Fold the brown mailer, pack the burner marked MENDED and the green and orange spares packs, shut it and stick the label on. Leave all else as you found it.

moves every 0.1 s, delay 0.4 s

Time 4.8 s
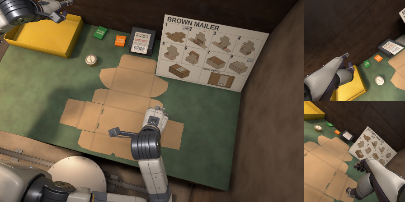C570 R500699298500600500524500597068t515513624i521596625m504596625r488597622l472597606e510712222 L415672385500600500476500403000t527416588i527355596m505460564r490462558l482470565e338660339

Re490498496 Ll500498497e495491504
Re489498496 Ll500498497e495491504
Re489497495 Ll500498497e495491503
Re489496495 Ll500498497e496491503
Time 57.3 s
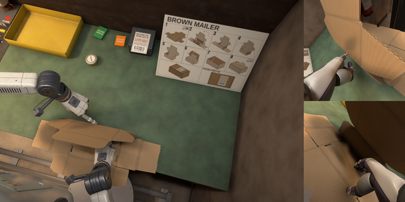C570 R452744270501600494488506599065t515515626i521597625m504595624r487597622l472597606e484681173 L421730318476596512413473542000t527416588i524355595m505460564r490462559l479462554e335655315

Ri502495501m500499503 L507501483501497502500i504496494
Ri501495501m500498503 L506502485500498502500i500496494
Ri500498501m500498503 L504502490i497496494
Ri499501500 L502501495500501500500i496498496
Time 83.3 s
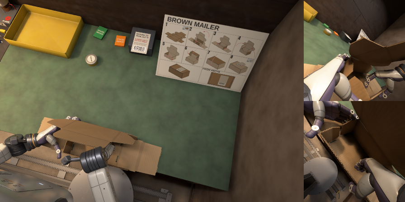C570 R451739267503590456494544590052t515529620i519596624m505595625r487597622l472597606e484691190 L418733289594512468468501405096t515536606i521369606m504369608r487369604l469375583e323683231

L501508500
L501508500i499504503
Lt499500501
Li498504503
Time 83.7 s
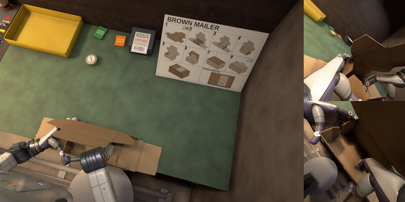C570 R451739267503590456494544590052t515529620i519597624m505595625r487597622l472597606e484691190 L419734288597505477477500403096t516537606i522369606m504369608r487369604l469375583e331685223

Lt499499501i498505503
Lt499499500
Lt501498504i502505506m500505507r498505506
Lt505493509i503505506
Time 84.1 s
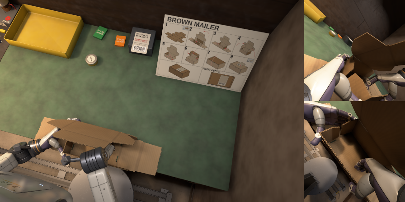C570 R451739266503590456494544590052t515529620i519597624m505596625r487597622l472597606e484691191 L420735288597507477477501403096t516537606i522369606m504369608r487369604l469375583e332685223

Lt506494508m500505506r499505506
Lt513497503m500505506r499505506
Ri503498502m498501500 Lt519501498i500505503m500505506r498505506l498500500
Ri505494503m497501500 Lm499505506
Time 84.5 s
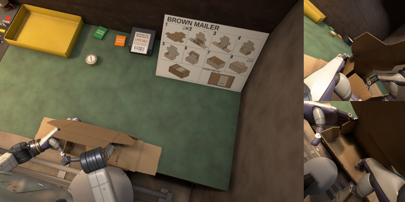C570 R451739266503590456494544590052t515529620i519597624m505596625r487597622l472597606e484691191 L420736288597508477477501403096t516536607i522369607m504370609r487370605l470375583e332685223

Ri507493503m496502500 Lt506501500i501504503m499506506r498506505
Rm497502500 L501505500
Rt500501499i507497501
Ri503504499m500503500 Lt500498501m500500501r502505503
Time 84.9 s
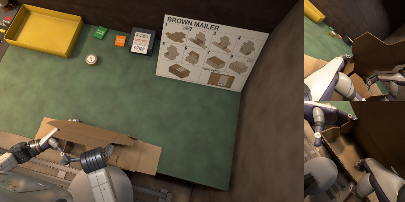C570 R451739267503590456494544590051t515530620i519596624m505595625r487597622l472597606e484691191 L419736288597508477477502403096t526533613i524371609m504373617r485372611l470375583e332685223

Ri499510497m503503501 Li502504503m501500501r503509505
Ri493509497m505503502 Li502505504m501501503r504513507
Ri493511497m507501503 Lm501503503r503515508
R500505497i498508498m502500502 Lm501505504r503515508
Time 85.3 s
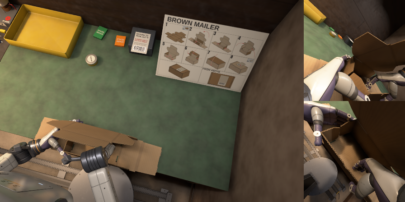C570 R451739267503590456494544590047t515530620i525589627m502596624r487597622l472597606e484691191 L419736289597508478478502403096t533527616i524372610m504373620r484372612l469375584e332685222

R499496495500501500500i502501500m500501500 Lm501507503r502516508
R499485494504502500500t500499500i504498501m498503498r500501500l500501500
R499476496507503501500t500487503i503501502m497507499r500506500l500505498
R499475497508504501500t500473505i500507500m499510500r500510500l500507496
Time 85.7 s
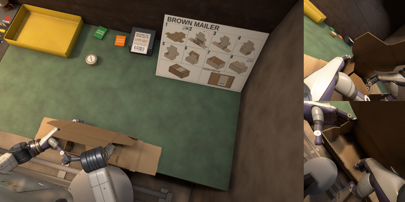C570 R451739267503590456494544590049t515531619i521594625m505595625r487597622l472597606e484691191 L419736289597508478478501402096t534528616i525372611m504371620r486373613l469375584e332685222

R499479499511503500500t500472505i498505500m500504501r500506500l500505498
R499483502515502500500t500480502i497499500m501497501r500499500l500499500
R499486503517501500500t500490500i498495500m501492500r500493500l500495503
R499488504518500500500r500493500l500495502
